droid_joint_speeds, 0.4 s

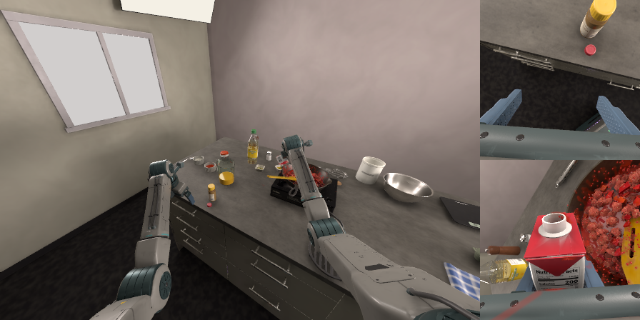R joints 47 23 76 -2 -83 -98, 791 -532 230, 57 -42 -70, -80 -9 -60, 45. L joints 49 -15 66 -1 -101 148, 765 53 127, 22 -19 -96, -67 -74 0, 110. Torso joints 811. Camera 143 -31 670, 82 -27 -51, -31 -95 0

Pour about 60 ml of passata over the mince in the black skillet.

[0.00, 0.00, 0.00, 0.00, 0.00, 0.00, 0.64, 0.00, 0.00, 0.00, 0.00, 0.00, 0.00, 0.00, 0.000]
